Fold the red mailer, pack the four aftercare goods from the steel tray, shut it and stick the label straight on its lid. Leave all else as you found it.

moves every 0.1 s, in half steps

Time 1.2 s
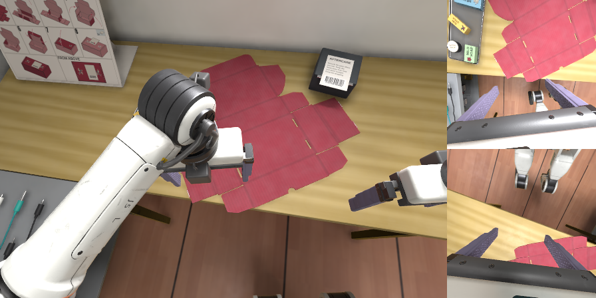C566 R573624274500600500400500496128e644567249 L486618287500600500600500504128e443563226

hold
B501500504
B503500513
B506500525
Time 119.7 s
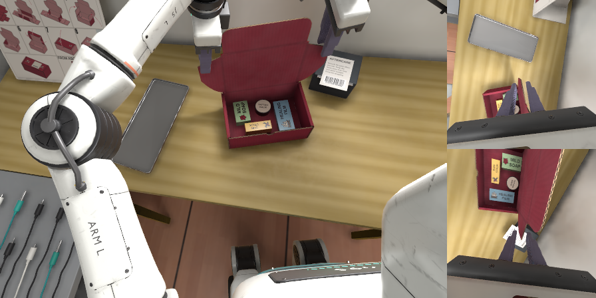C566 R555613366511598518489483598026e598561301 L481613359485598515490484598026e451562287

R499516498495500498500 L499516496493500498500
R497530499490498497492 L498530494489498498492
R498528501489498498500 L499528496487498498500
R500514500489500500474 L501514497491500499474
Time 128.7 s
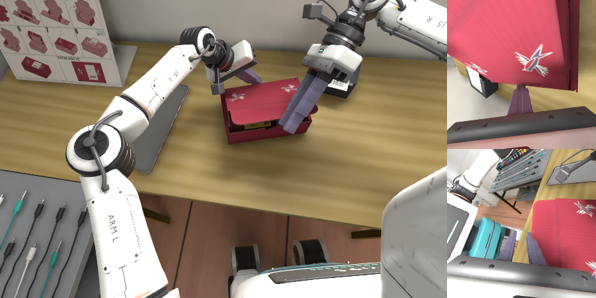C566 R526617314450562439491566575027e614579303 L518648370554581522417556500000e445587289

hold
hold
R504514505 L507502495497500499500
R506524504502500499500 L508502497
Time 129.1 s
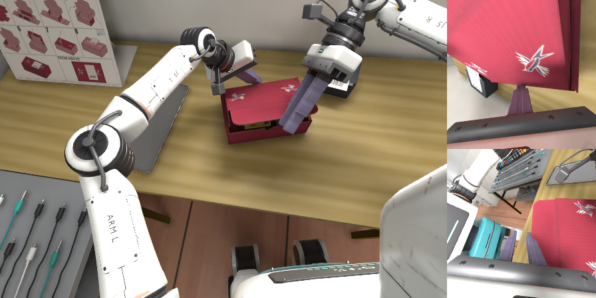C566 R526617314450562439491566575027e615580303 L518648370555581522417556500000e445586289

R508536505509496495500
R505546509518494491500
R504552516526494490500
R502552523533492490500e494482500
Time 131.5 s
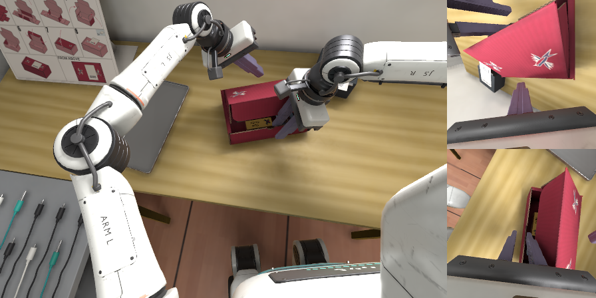C566 R527646327474596501487495599027e615568301 L518633367555581518418557496000e445580289

L501450438489502498500
L505458432491500499500
L509466433
R501502502 L506494447
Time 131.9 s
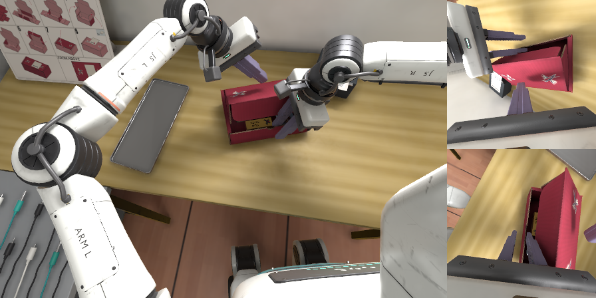C566 R527646327474596501487495599027e615568301 L519624353556582514418557493000e436574283

R503502501503500501500 L504520464500502500500
R503502503513500502500 L504536475
R503502503527500503500 L504538477
R501498502534500505500e516466486 L503542480
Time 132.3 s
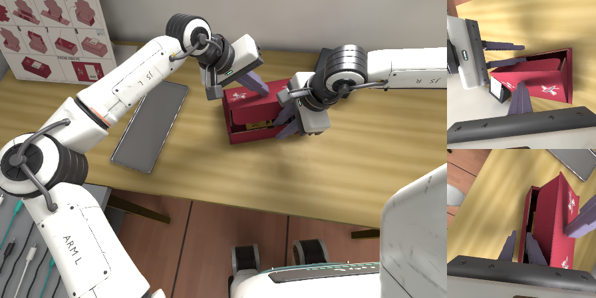C566 R528647327473596511487485598027e617566299 L519629346556581514418557493000e432575280

R500494500534500505500 L503542484
R505472496521500505500 L502540487
R510452486 L501534491
R520456463 L501528496
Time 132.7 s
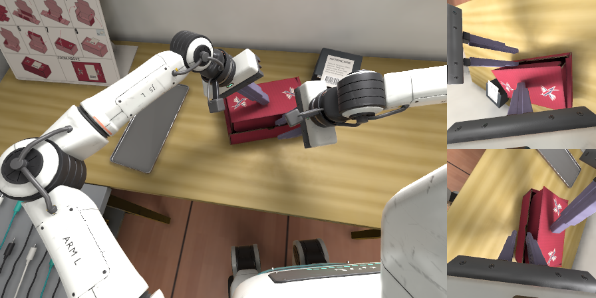C566 R529642325470592526488469594027e621560296 L520634344557581514419558493000e430577280

R526468442502500499500e529468475 L501530496
R541482443506500498500e538472471 L501528496
R550490461509500501500e548484470 L499526498
R539498479509500501500e539494477 L500534500
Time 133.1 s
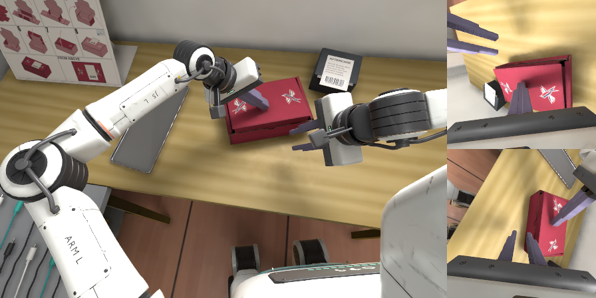C566 R537636315470590531488465593028e630554290 L520639343557581513419558493000e430579280

R520500491509500501500 L500538500
R508502497 L499528503
R502500499
hold
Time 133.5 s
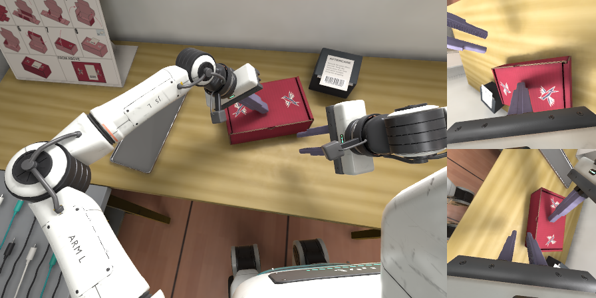C566 R540636313469589534489461591028e632554288 L520643343557581513419558494000e430581280

hold
R530500542517524489500 L486476507e499480496
R561498584537548478500 L468444516499500503500
R570492598544558475500 L441446530496498506500
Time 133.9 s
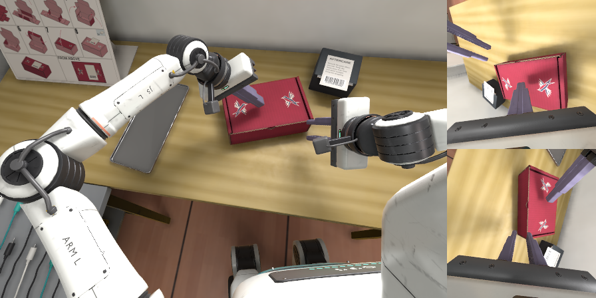C566 R548636324488584554504446584028e627551289 L515635345555582513418557493000e429578279

R571490600545560477500 L418474538490498508500
R573492601547560477500 L409490542491498510500
R568494592542554476500e401508526 L416496537491498510500
R544500563529534485500 L449496523
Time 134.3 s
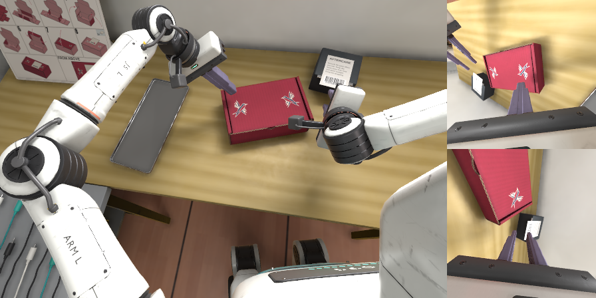C566 R563635344527562573522422558028e608550294 L497633354550586508415551488000e431577280

R521508533
R509506512
hold
R500502500
hold
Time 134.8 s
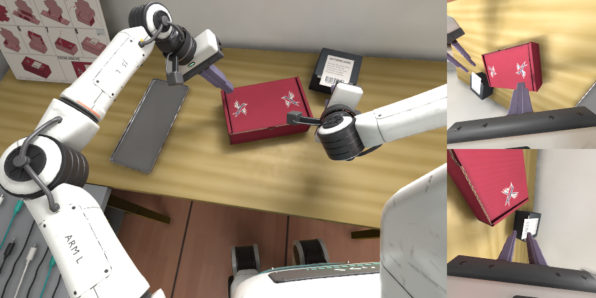C566 R564636347529560574523420556028e606551296 L496633354550587508414550488000e431577281

hold
hold
R506522521
R511542543
R518534555
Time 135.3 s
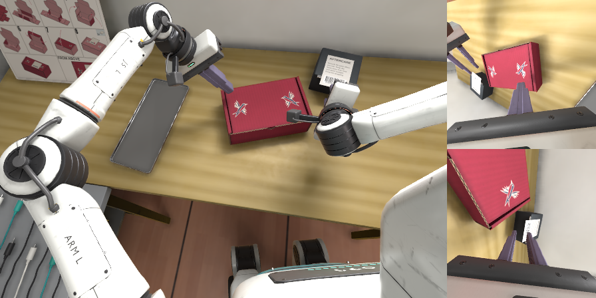C566 R566641352530560574523420556028e606555297 L496633354549587508414550488000e431577280

R521512556500500500500e529532511
R516494539e532522505 L500500500
R509486518
R500488506
